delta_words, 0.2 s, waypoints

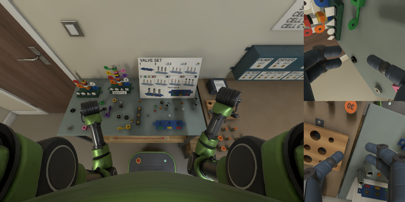R 389 637 286, 0 100 0, -92 0 -38, 38, tips 0 -28 145, 12 27 147, -12 27 147. L -415 702 339, -55 60 58, 17 76 -63, 39, tips 0 29 130, 12 -28 130, -12 -28 131. Base. Head 0 60. Camera 1551, 0 87 50, 100 0 0

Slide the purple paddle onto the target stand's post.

R right 0 close 1t500500500i500500500m500500500 L right 35 up 10 near 7 tipnear 12 cw 25 tipleft 17 open 1t500499500i500500500m500500500 B500500500
